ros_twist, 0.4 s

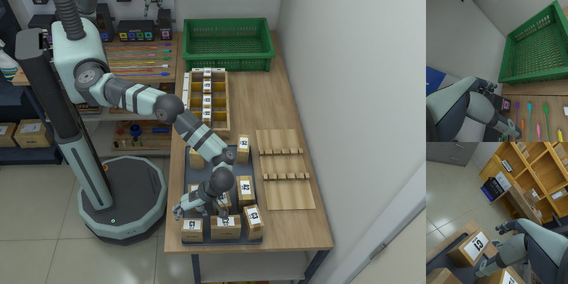R 266 -647 126, -1 0 -100, -96 27 1, 80, tips 12 -7 104, 20 86 105, 5 86 105, -9 34 55. L 399 389 282, 1 0 -100, -88 -47 -1, 81, tips 13 10 103, 18 -89 104, 3 -89 105, -11 -90 102. Base. Camera 165 -1146 1098, 21 61 -77, 94 -33 0

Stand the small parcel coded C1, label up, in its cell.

right_twist: {linear: {x: -0.015, y: -0.035, z: -0.026}, angular: {x: 0.00, y: -0.01, z: -0.16}}
right_gripper: {position: 0.080}
right_thumb: {thumb_x: 0.000, thumb_y: 0.000, thumb_z: 0.000}
right_index: {index_x: 0.000, index_y: 0.000, index_z: 0.000}
right_middle: {middle_x: 0.000, middle_y: 0.000, middle_z: 0.000}
right_ring: {ring_x: 0.000, ring_y: 0.000, ring_z: 0.000}
left_twist: {linear: {x: 0.000, y: 0.000, z: 0.000}, angular: {x: 0.00, y: 0.00, z: 0.00}}
left_gripper: {position: 0.081}
left_thumb: {thumb_x: 0.000, thumb_y: 0.000, thumb_z: 0.000}
left_index: {index_x: 0.000, index_y: 0.000, index_z: 0.000}
left_middle: {middle_x: 0.000, middle_y: 0.000, middle_z: 0.000}
left_ring: {ring_x: 0.000, ring_y: 0.000, ring_z: 0.000}
cmd_vel: {linear: {x: 0.000, y: 0.000}, angular: {z: 0.000}}
